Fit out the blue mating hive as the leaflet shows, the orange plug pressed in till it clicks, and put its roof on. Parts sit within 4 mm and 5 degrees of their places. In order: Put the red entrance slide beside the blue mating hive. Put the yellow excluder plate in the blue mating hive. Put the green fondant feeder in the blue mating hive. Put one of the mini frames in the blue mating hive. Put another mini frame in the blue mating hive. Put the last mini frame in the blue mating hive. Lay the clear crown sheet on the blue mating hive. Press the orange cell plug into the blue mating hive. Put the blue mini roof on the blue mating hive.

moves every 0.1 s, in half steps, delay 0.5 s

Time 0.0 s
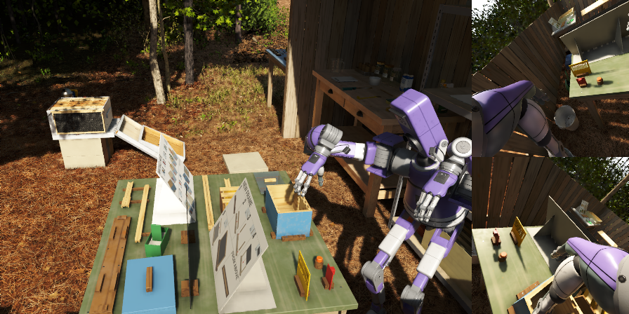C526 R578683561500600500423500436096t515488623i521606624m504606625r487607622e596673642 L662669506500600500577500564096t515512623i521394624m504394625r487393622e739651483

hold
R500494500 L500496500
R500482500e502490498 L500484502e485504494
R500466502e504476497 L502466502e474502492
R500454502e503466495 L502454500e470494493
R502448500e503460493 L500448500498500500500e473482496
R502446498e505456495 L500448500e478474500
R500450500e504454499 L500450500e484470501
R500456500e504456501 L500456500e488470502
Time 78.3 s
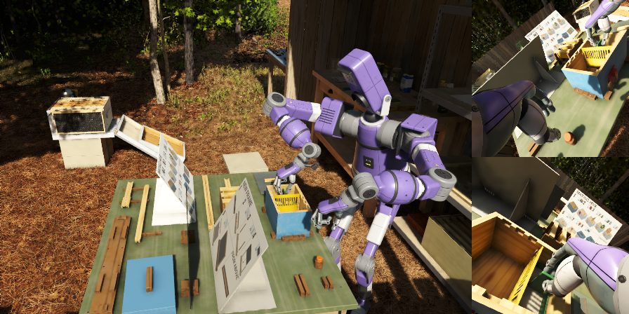C526 R558713604497600499400497493018t515530624i523563626m507564626r490542559e548631663 L586699523500600500595500470033t515477625i523430625m506430626r490460566e680658529

R460476513500466502500r500500501
R452492514500460502500
R451498512498460502500
R451498512498460502500
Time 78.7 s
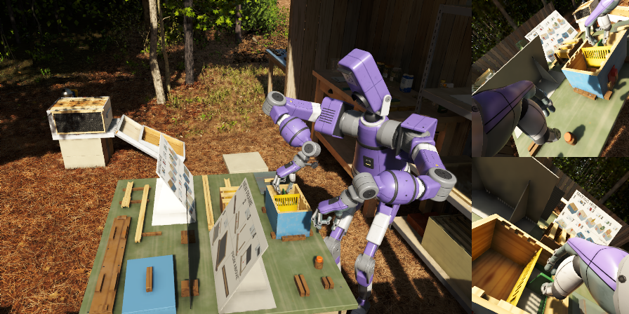C526 R557707605496600499401496490026t514526625i523567626m507568626r490540565e549627667 L586699523500600500595500470033t515477625i523430625m506430626r490460566e680658529

R452498514498460502500
R452500514498460502500
R450500514498460502500
R452500514498460502500
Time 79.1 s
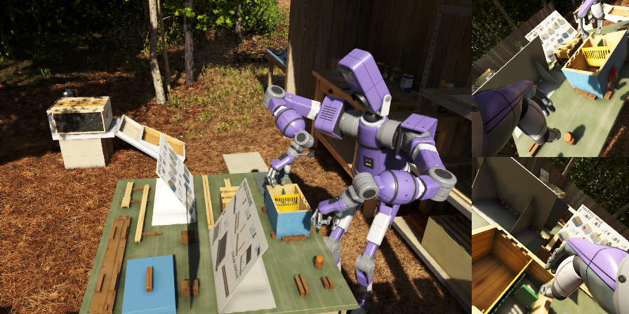C526 R549703607495600499406495467029t514525625i523569626m507570626r490540566e549629684 L586699523500600500595500470033t515477625i523430625m506430626r490460566e680658529

R452500514496460503500
R454500514498460502500
R452500514498460502500
R452500514498460500500
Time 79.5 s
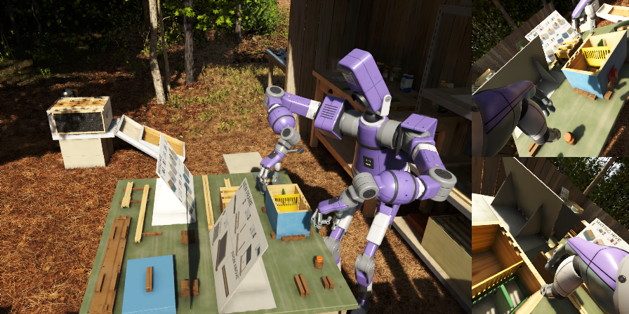C526 R539702610495600496419493441029t514525625i523569626m507570626r490540566e552634700 L586699523500600500595500470033t515477625i523430625m506430626r490460566e680658529

R452502514498460500500
R452500514498460502500e501510506
R451500512496460503500
R452500514496458501500
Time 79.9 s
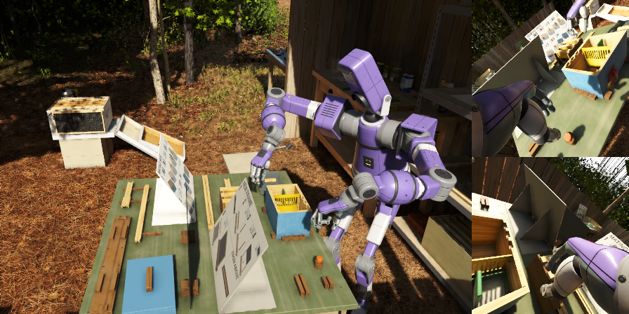C526 R530702612495600493439492421029t514525625i523569626m507570626r490540566e555639708 L586699523500600500595500470033t515477625i523430625m506430626r490460566e680658529

R451500512498458500500
R453500512498458500500
R453504512496460501500
R455512510496462501500
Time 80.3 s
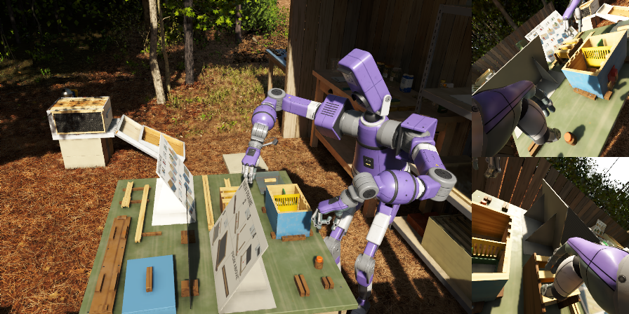C526 R520702615496599491463490407029t514525625i523569626m507570626r490540566e555640709 L586699523500600500595500470033t515477625i523430625m506430626r490460566e680658529

R463522506498468500500
R476530500498478500500
R486534498498486502500
R496522499
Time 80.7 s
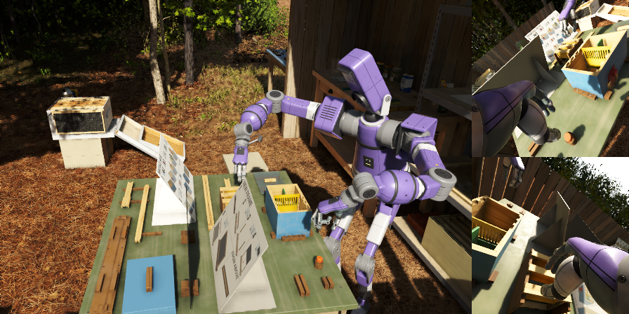C526 R509702618500599488492488401029t514525625i523569626m507570626r490540566e552642703 L586699523500600500595500470033t515477625i523430625m506430626r490460566e680658529

hold
hold
hold
R498514498
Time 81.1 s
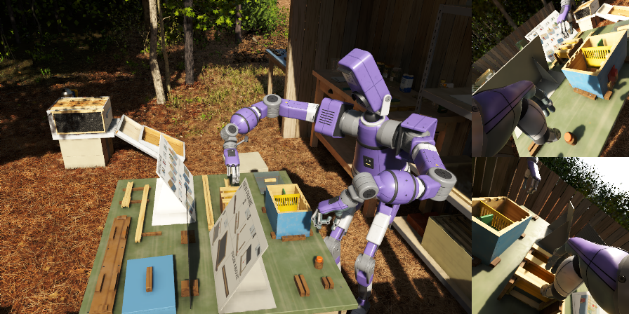C526 R503707619502599486511486402029t514525625i523569626m507570626r490540566e549645695 L586699523500600500595500470033t515477625i523430625m506430626r490460566e680658529

R498528498
R499532496
R501526496
R500514498
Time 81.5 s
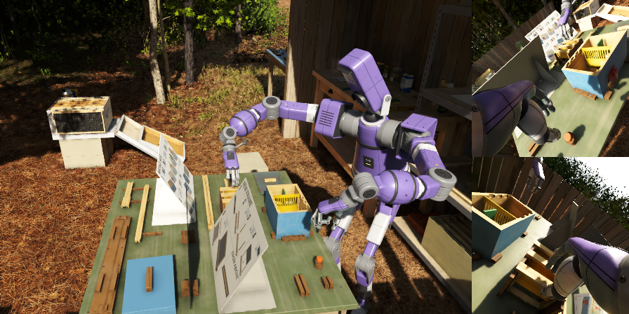C526 R503709618502599486513486402029t514525625i523569626m507570626r490540566e549645694 L586699523500600500595500470033t515477625i523430625m506430626r490460566e680658529

R500506500
hold
hold
Rt501507500i500494500m500494500
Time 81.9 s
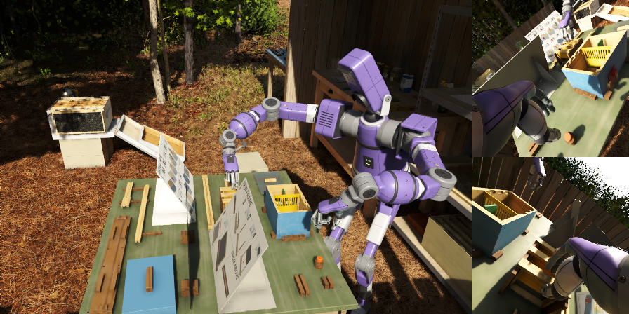C526 R502714618502599486513486402029t514525625i523569626m507570626r490540566e548647693 L586699523500600500595500470033t515477625i523430625m506430626r490460566e680658529

hold
Rt500507499i500494499m500494499
Rt500506499i500494499m500493499
Rt500501500i500499500m500496500
Rt501507498i500497499m499497499r500500499
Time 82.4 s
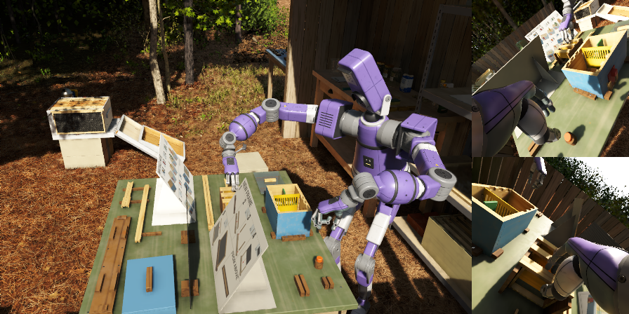C526 R502715618501599486513486402029t514525625i523569626m507569626r490540566e548648692 L586699523500600500595500470033t515477625i523430625m506430626r490460566e680658529

Rt501515495i499495498m499495497r500500497
Rt502520493i499492497m499493496
R500486500t502518494r500500497
R500462500m500492497r500500497
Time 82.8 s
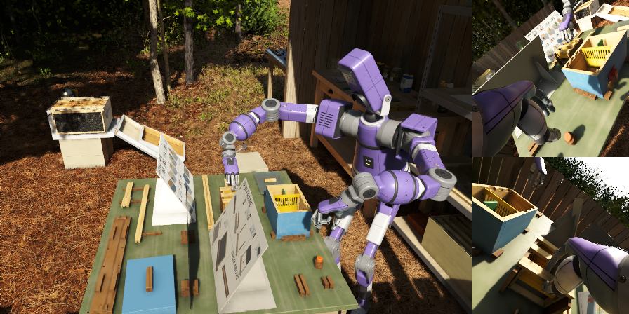C526 R502715618501599486513486402017t515530625i524562625m507563626r490540566e548648692 L586699523500600500595500470033t515477625i523430625m506430626r490460566e680658529

R500434500
R500408500r500500497
R500392500
R502388500r500501497
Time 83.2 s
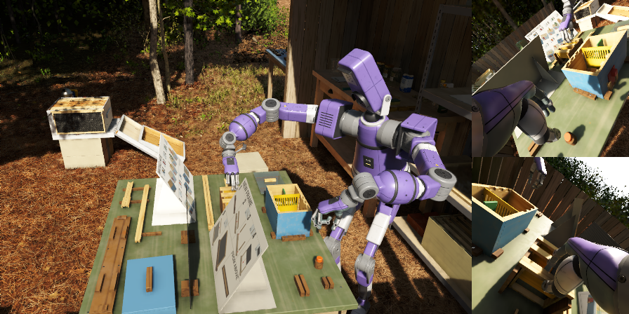C526 R502715618501599486513486402015t515533624i524563625m506563625r490540563e548647693 L586699523500600500595500470033t515477625i523430625m506430626r490460566e680658529

R520400485
R548424462
R573454441r500501498
R586474431
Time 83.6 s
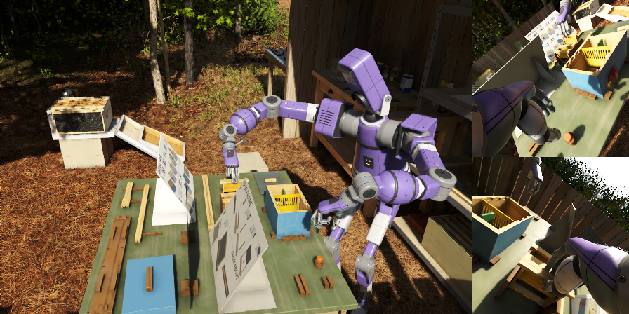C526 R502700618501599486513486402015t515533624i524562625m507563625r490541560e549641695 L586699523500600500595500470033t515477625i523430625m506430626r490460566e680658529

R591488428
R592494430
R592496430
R590496430
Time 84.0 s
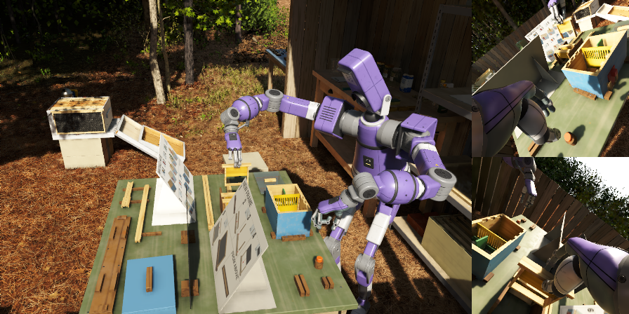C526 R509682613501599486513486402015t515533624i524562625m507563625r490541558e551635697 L586699523500600500595500470033t515477625i523430625m506430626r490460566e680658529

R593496428
R589498428
R591496428
R590498430
